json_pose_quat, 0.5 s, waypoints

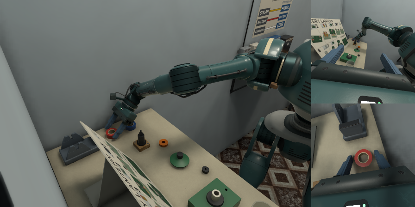R 367 -689 21, 66 -25 -71, -36 -93 0, 64. L 441 47 273, -25 -97 -7, -97 24 7, 110. Base. Camera 835 -156 607, -70 -46 -55, -55 84 -1
{"right": {"position": [0.367, -0.689, 0.021], "rotation": [0.068, 0.910, -0.167, 0.372], "gripper": 0.064}, "left": {"position": [0.441, 0.047, 0.273], "rotation": [0.553, 0.468, -0.562, 0.399], "gripper": 0.110}, "base": [0.000, 0.000, 0.000]}

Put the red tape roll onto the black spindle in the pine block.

{"right": {"position": [0.367, -0.689, 0.019], "gripper": 0.039}, "left": {"position": [0.441, 0.048, 0.273]}}
